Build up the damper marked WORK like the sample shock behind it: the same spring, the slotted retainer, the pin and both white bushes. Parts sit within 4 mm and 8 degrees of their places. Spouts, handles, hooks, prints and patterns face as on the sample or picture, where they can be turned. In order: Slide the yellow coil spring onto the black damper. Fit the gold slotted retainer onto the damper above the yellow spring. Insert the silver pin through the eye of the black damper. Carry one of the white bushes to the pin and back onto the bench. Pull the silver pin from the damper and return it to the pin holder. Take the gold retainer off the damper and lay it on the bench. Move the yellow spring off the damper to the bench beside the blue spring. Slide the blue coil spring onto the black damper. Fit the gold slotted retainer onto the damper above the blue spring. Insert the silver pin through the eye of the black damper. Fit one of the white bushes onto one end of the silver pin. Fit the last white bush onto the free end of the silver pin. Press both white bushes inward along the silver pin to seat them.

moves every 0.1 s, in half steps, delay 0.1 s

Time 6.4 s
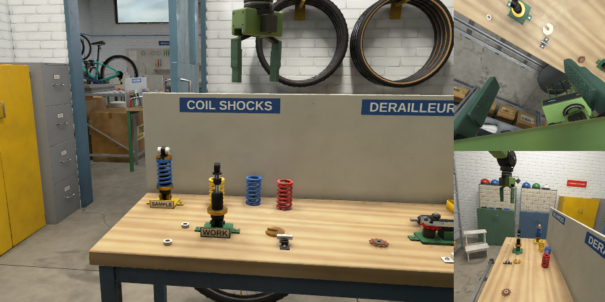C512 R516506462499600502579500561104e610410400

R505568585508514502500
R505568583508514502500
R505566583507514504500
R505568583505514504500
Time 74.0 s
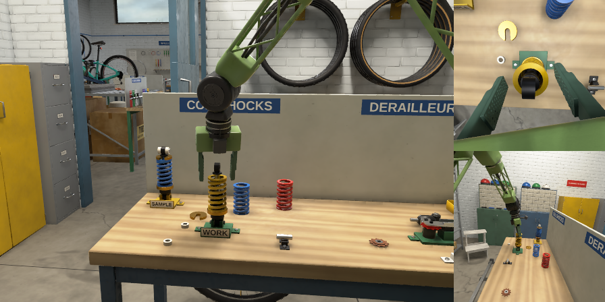C512 R493571486496597525599500514072e568432425

R500534500
R499522502
hold
R500502500
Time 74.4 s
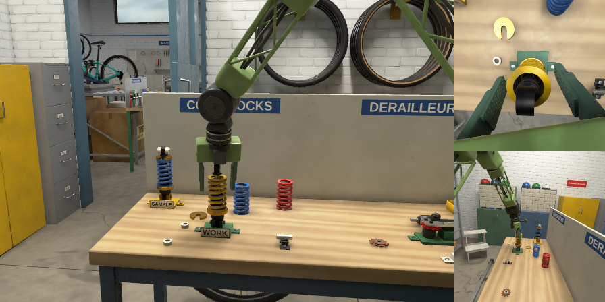C512 R493578486496597525599500514072e565434427

R500500500500500500471
hold
hold
hold
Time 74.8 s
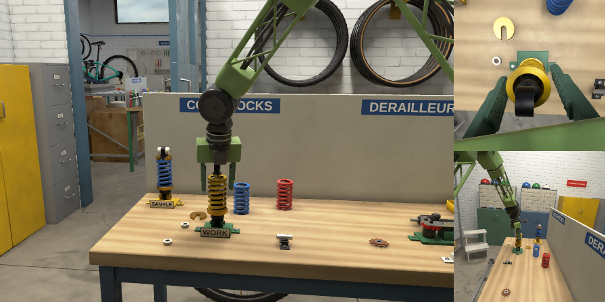C512 R493578486496597525599500514056e564435427

hold
hold
R500498500
R500490500500500500490
R500476500
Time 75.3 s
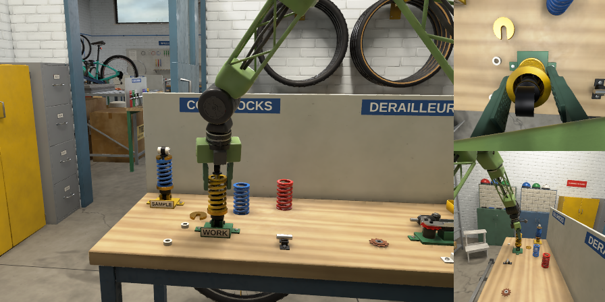C512 R493578486497597525599500514050e564435427

R501454498
R501438498
R500428500
R500428500
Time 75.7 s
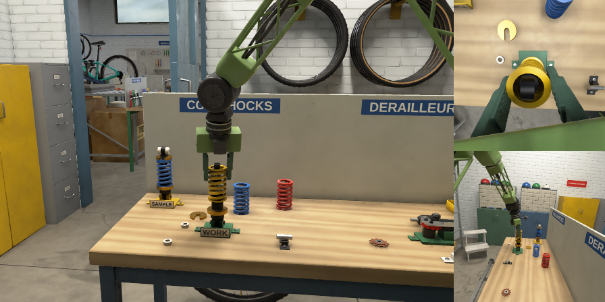C512 R493569486496597525599500514050e569431424

R500426500
R500430500
R500434500
R500444500
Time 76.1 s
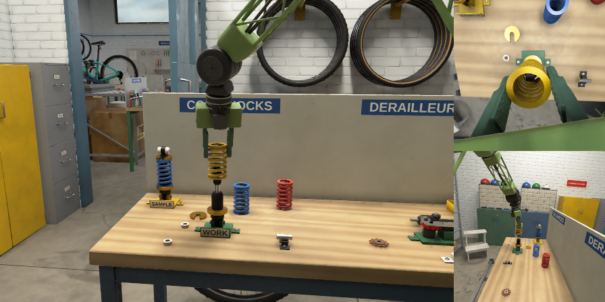C512 R493554486496597525599500514050e576426420

R498458499
R499472502
R500480508
R499484518
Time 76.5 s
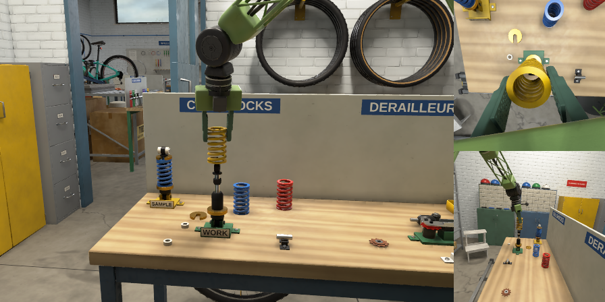C512 R493544486496597525599500514050e579424417

R497492539
R497504560
R499526577
R497546582
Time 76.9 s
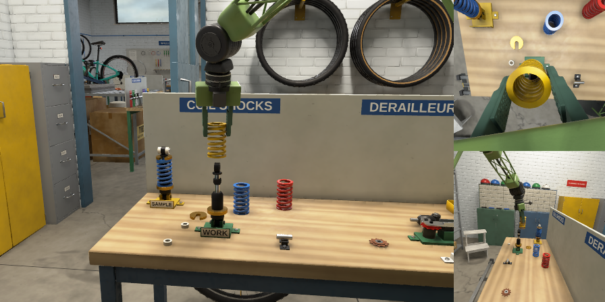C512 R492543494497597525599500514050e578426422

R497560582
R496566580
R499568575
R498572572
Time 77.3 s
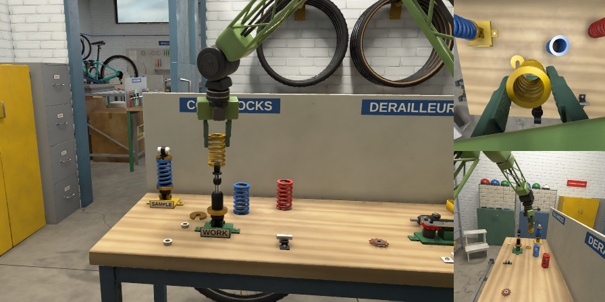C512 R492555512497597524599500514050e571434435

R499576568
R498578566
R497578560
R496576551
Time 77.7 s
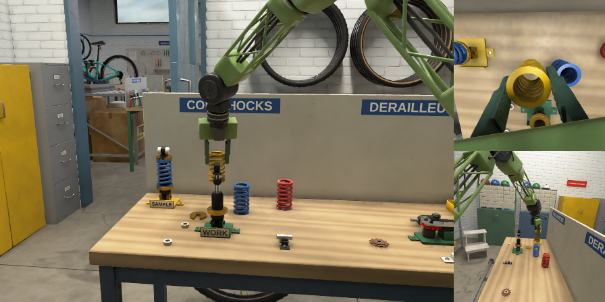C512 R491572527497597524599500514050e565445448

R498568537
R500556523
R499536510
R501522504
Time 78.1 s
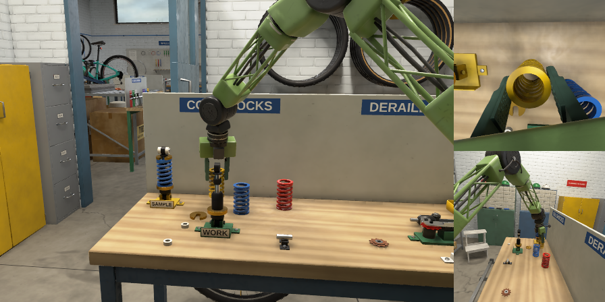C512 R491587536497597525599500514050e559454458

R500506500
R500500500
hold
hold
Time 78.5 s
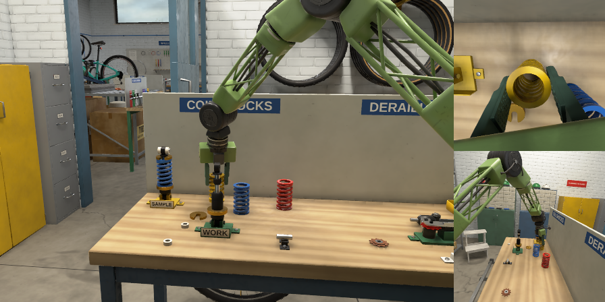C512 R491590536496597525599500514050e558456459

R501506498
R501514496498500499500
R501516498
R500510500
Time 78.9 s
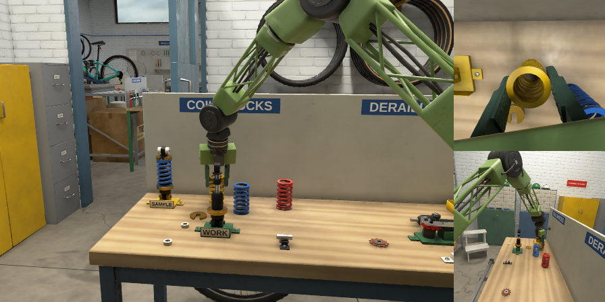C512 R491592536497597524599500514050e558457460

R500506500
R501504498500500500522
hold
hold
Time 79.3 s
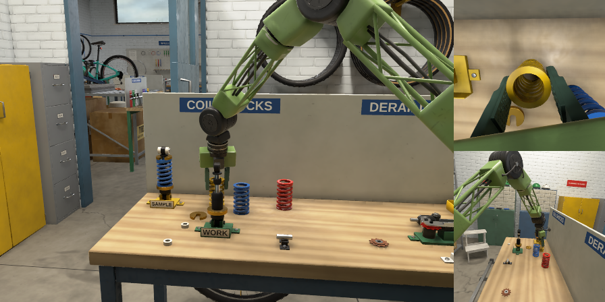C512 R491594536497597524599500514050e557458460

hold
hold
hold
R500498500
R500490500
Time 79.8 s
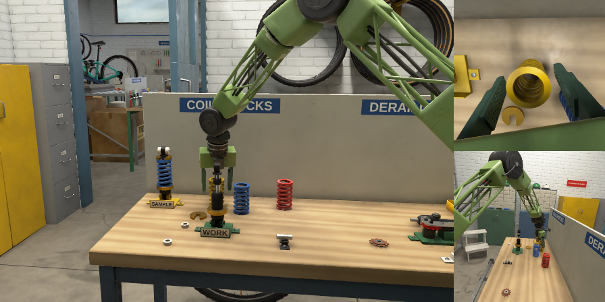C512 R491594536497597524599500514072e557458460

R500476500
R502454499
R505436497
R513428489
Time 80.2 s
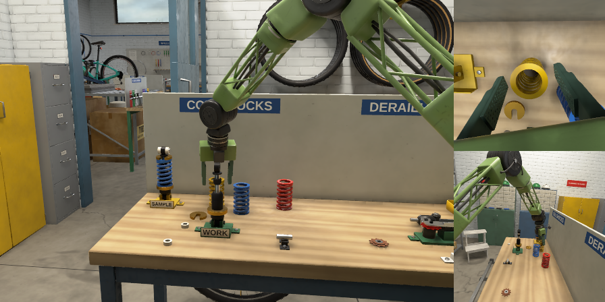C512 R491587536497597524599500514072e559455459

R522434481
R537450471
R548468464
R556490456
